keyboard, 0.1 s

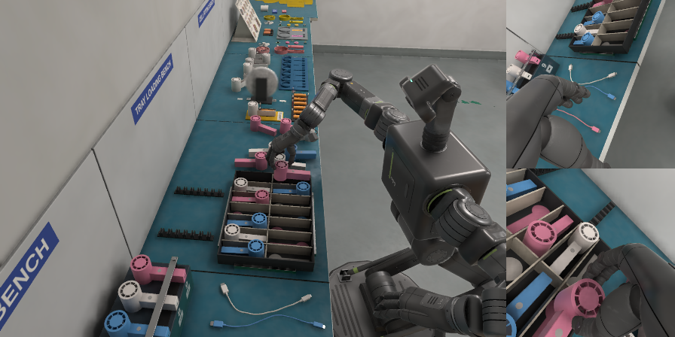R 107 840 1034, 1 100 -5, -99 0 -11, 42, tips 15 17 124, 24 74 125, 5 75 125, -10 42 56, -22 41 51. L 323 706 353, 0 100 0, 70 0 -72, 96, tips 15 12 123, 21 -106 124, 4 -106 125, -13 -107 122, -28 -104 102. Base. Camera 1736, 0 64 77, 100 0 0

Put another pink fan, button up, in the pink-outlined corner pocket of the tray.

R> f3 i1 x15
